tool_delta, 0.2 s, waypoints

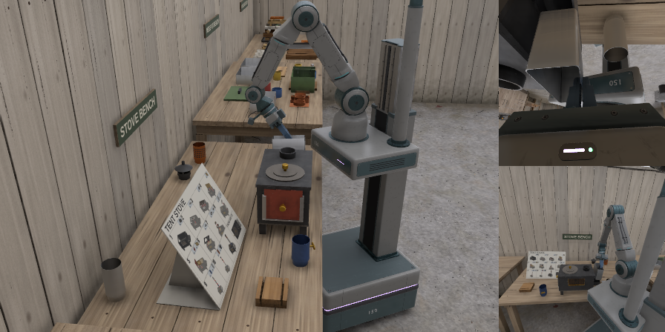R 147 736 1805, 60 78 -19, 14 14 98, 3. Base. Camera 1625, -1 43 90, 100 2 0

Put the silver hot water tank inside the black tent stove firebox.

R502495502500500500497
